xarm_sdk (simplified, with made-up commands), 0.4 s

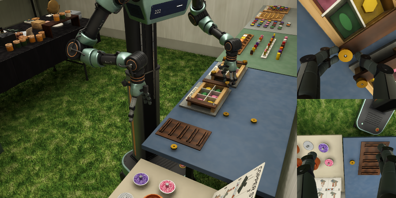R 269 -309 192, 0 0 -100, -38 92 0, 126, tips 0 -75 146, 12 74 147, -12 74 147. L 256 354 72, 0 0 -100, -95 30 0, 34, tips 0 27 146, 12 -24 147, -12 -24 146. Base. Camera 1067 -865 881, -67 51 -55, 62 78 -4
right.set_servo_cartesian([269.0, -309.3, 192.1, 179.8, 0.0, -157.5])
right.set_gripper_position(850)
right.move_thumb(0.0, -74.9, 145.6)
right.move_index(11.5, 73.7, 146.7)
right.move_middle(-11.5, 73.7, 146.7)
left.set_servo_cartesian([256.2, 354.2, 72.4, 179.8, 0.0, -107.7])
left.set_gripper_position(227)
left.move_thumb(0.0, 26.9, 146.0)
left.move_index(11.5, -24.0, 146.5)
left.move_middle(-11.5, -23.7, 146.4)
base.move(0.0, 0.0, 0.0)

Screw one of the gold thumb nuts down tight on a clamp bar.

right.set_servo_cartesian([268.1, -306.7, 193.0, 179.8, 0.0, -157.5])
right.move_middle(-11.5, 73.6, 146.8)
left.set_servo_cartesian([255.5, 353.7, 72.3, 179.9, -0.1, -54.2])
left.set_gripper_position(202)
left.move_thumb(0.0, 23.1, 144.7)
left.move_index(11.5, -22.1, 146.1)
left.move_middle(-11.5, -21.2, 145.9)
base.move(-0.2, 1.0, 0.1)
